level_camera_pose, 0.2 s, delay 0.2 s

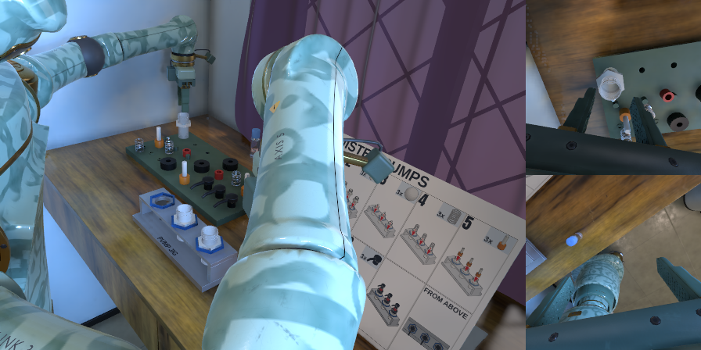R 47 331 373, 0 100 0, 33 0 -94, 110. L -196 488 1234, 0 100 -1, 34 -1 -94, 46. Base. Camera 614, 4 50 87, 100 -8 0
R512583343500600500533500406110 L451622558500600499534499406046 B500500500

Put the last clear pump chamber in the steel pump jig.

L451624560500600500534500406046
